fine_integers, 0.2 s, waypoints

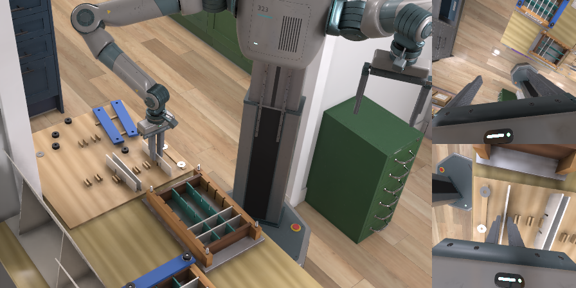R 352 -337 908, -1 1 -100, 82 -57 -1, 19. L 577 358 1454, 0 0 -100, 0 -100 0, 128. Base. Camera 1837 224 2320, -74 -17 -65, -28 96 7
35168,-33667,90841,-27775,-14518,43,1925,57656,35816,145374,31407,7,-36,12800,0,0,0

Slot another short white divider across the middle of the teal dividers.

35131,-33706,90560,-27730,-14634,30,1925,57567,35776,145420,31404,1,-16,12800,-18,-54,-1
